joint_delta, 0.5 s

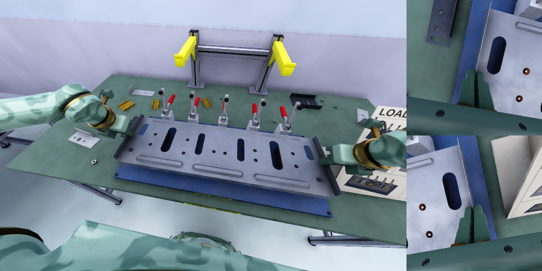R joints 81 81 -83 130 -139 84 28, 436 -349 107, 34 0 -94, 0 -100 0, 3. L joints 99 81 -101 130 -137 81 31, 434 348 107, 33 0 -94, 0 -100 0, 3. Torso joints 283. Base. Head 10 52. Camera 164 13 511, 61 11 -79, 17 -98 0

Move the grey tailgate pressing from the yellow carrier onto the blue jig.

R474497487491477469521497 L520496437490485457525497 B500500500
